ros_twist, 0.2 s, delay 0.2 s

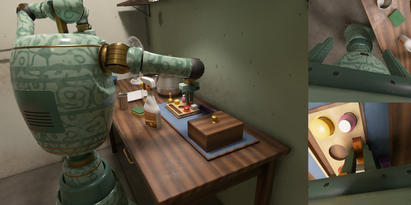R 504 -438 52, 0 0 -100, 63 -78 0, 16. L 340 78 389, 0 0 -100, 0 -100 0, 110. Base. Camera -656 -639 560, 86 32 -39, 31 -95 -9

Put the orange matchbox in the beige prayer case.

right_twist: {linear: {x: 0.000, y: 0.000, z: 0.000}, angular: {x: 0.00, y: 0.00, z: 0.00}}
right_gripper: {position: 0.029}
left_twist: {linear: {x: 0.000, y: 0.000, z: 0.000}, angular: {x: 0.00, y: 0.00, z: 0.00}}
left_gripper: {position: 0.110}
cmd_vel: {linear: {x: 0.000, y: 0.000}, angular: {z: 0.00}}
